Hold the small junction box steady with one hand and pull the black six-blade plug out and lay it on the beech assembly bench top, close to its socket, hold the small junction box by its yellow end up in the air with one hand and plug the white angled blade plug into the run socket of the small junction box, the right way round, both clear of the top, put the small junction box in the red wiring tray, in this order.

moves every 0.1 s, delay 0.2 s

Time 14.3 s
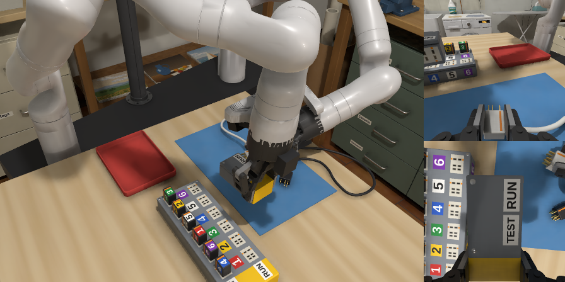C540 R521638380494600507578500563049e449550391 L522647421412539474472500596024e587568504

L508474471500478500500
L507478471499478500500
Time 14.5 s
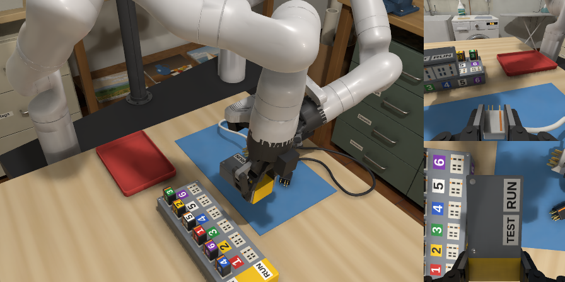C540 R521638380494600507578500563049e449550391 L523641416416539463460500592024e586562508

L501486476499483500500
L496493482500489500500
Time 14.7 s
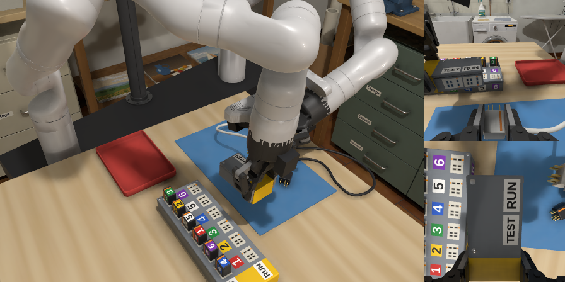C540 R521638380494600507578500563049e449550391 L525636409423539450446500584024e584557511

L492497487
L491498490
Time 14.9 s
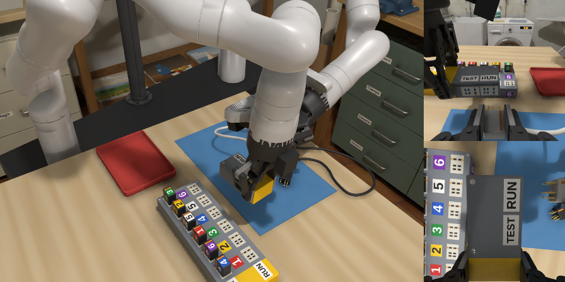C540 R521638380494600507578500563049e449550391 L524635405427539444439500579024e583555512

L495499494
L498501498500499500500
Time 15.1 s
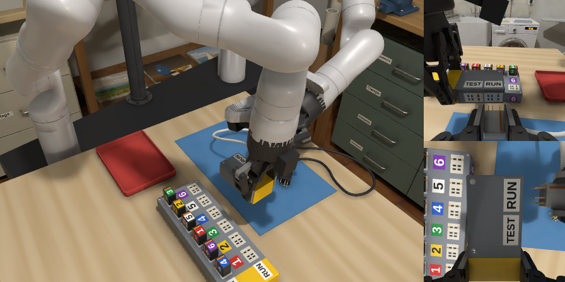C540 R521638380494600507578500563049e449550391 L522634403428539443438500578024e582555511

hold
hold
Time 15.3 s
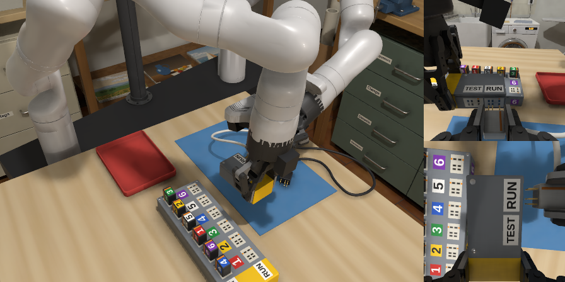C540 R521638380494600507578500563049e449550391 L522634403428539443438500578024e581555511

hold
L498499499
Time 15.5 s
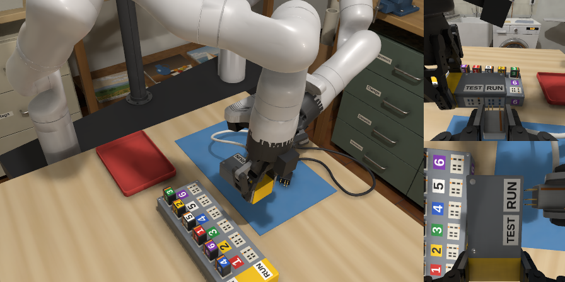C540 R521638380494600507578500563049e449550391 L522634403428539442437500578024e582555511

L495498497499500500500
L494499497
L496501498
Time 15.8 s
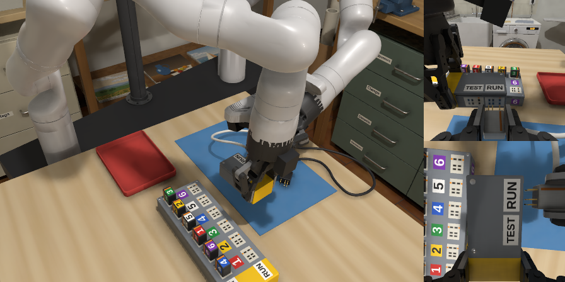C540 R521638380494600507578500563049e449550391 L521634402428539442437500578024e581555511

L497500497
L496499496
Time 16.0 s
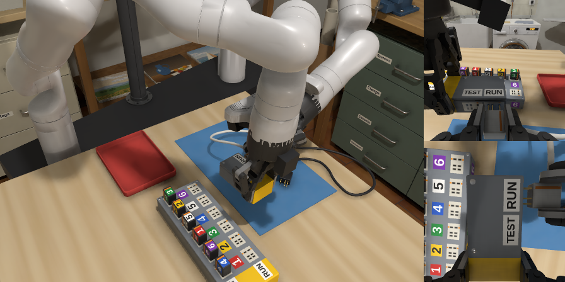C540 R521638380494600507578500563049e449550391 L520634402428539442437501578024e581555510

R501499502500501500500 L494499495500500501500
R501500505501502499500 L494500494
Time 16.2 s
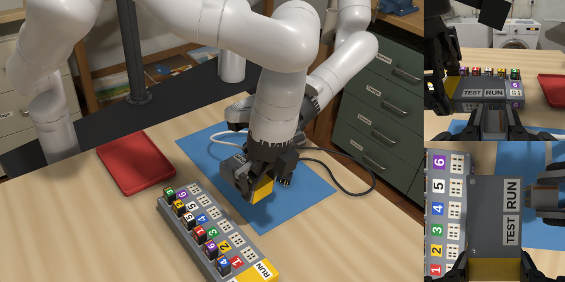C540 R520638379494600507578500563049e449550391 L519634401428539442437500578024e581555510

R503500508501503499500 L493500492499500501500
R505499511502503499500 L493499491498500501500
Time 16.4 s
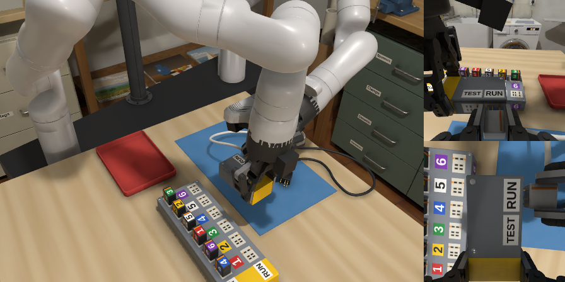C540 R520638379494600506578501562049e448550391 L519634400428539442437500578024e581556509

R507499516502503498500 L493498490
R508499519503503498500 L492499488498499502500
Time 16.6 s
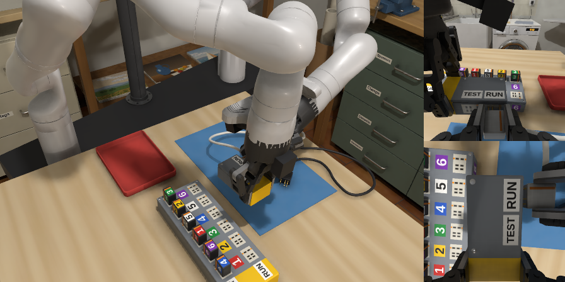C540 R520639378494600506579501561049e448550391 L518634400428538443438500578024e581556508

R509498521503503498500 L491498486
R511499523 L492498486497499502500
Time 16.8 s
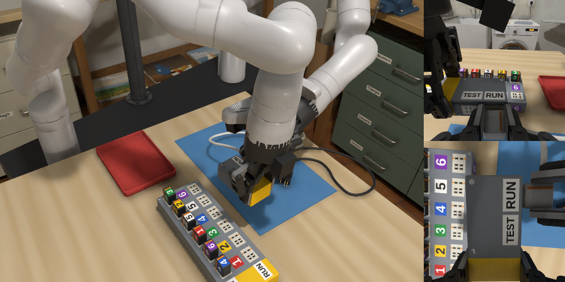C540 R519639379495600506580500560049e447549391 L518634399427538443439500579024e581557507

R509498520 L495498490
R508498518504500499500 L498497496499498501500
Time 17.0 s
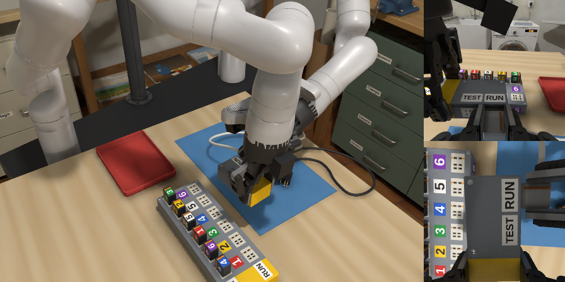C540 R520639378496600505580501560049e447549391 L517635398427537443439499579024e581558506

R505498513503499500500 L500497500500498499500
R503498506502498501500 L502498502
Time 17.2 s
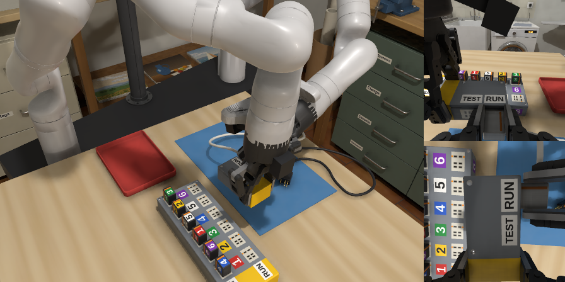C540 R520639379496600506580500560049e447549391 L517635399426536443439499579024e581558507

R502499503 L504500504
R501500501501499502500 L506500505500500499500
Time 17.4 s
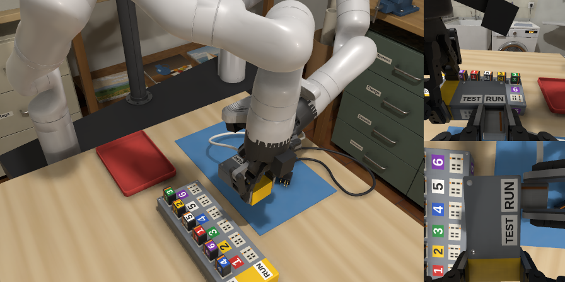C540 R520638380496600506579499561049e448549391 L518634399427537442438499578024e581557508

L505500504
R498500497
